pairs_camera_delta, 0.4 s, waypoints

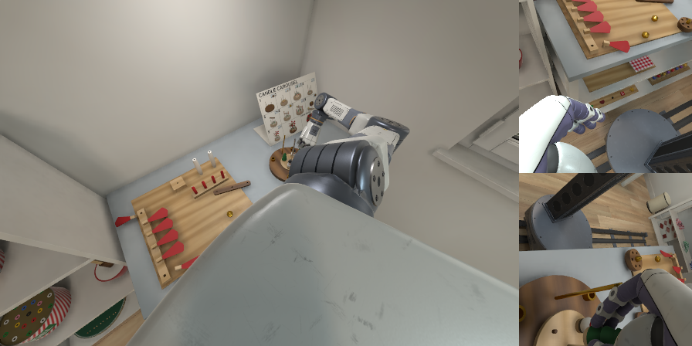R 210 -113 837, -27 43 86, -26 83 -50, 12, tips 15 32 124, 24 57 125, 6 60 126, -10 42 59, -21 40 54. L -262 542 249, 68 42 61, 41 47 -78, 96, tips 15 12 123, 21 -106 124, 4 -106 125, -13 -107 122, -28 -104 102. Base. Head -58 55. Camera 1522, 0 -57 -82

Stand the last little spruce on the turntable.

R: position x=+0 y=+33 z=+47 rotation rx=+0.4 ry=+0.2 rz=-0.4 grip=-12 thumb thumb_x=-1 thumb_y=+5 thumb_z=-1 index index_x=+0 index_y=-1 index_z=+0 middle middle_x=+0 middle_y=-4 middle_z=-2 ring ring_x=-1 ring_y=+0 ring_z=+0 little little_x=+0 little_y=+0 little_z=+0 | L: position x=+0 y=+0 z=+0 | base forward=+0 left=+0 turn_left=+0.0 | head pan=+0.1 tilt=+0.0
